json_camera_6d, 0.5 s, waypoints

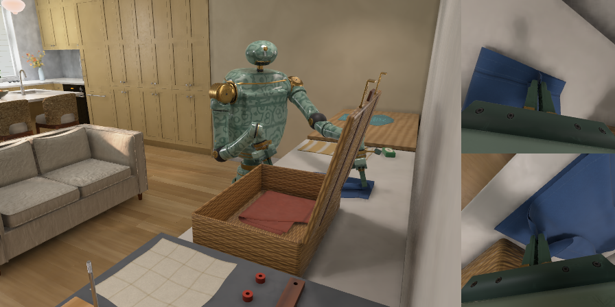R 192 87 1559, 35 92 15, 77 -38 52, 4. L 602 138 1482, 19 98 0, -33 7 -94, 5. Base. Camera 1405, -1 -95 -30
{"right": {"position": [0.192, 0.087, 1.559], "rotation": [-0.538, 0.069, 0.840, 0.766, -0.377, 0.521], "gripper": 0.004}, "left": {"position": [0.602, 0.138, 1.482], "rotation": [0.923, -0.182, -0.339, -0.333, 0.066, -0.941], "gripper": 0.005}, "base": [0.000, 0.000, 0.000]}

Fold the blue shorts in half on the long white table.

{"right": {"position": [0.185, 0.125, 1.561], "rotation": [-0.471, 0.036, 0.882, 0.827, -0.331, 0.455], "gripper": 0.002}, "left": {"position": [0.601, 0.146, 1.483], "rotation": [0.945, -0.176, -0.275, -0.269, 0.059, -0.961], "gripper": 0.000}, "base": [0.000, 0.000, 0.000]}
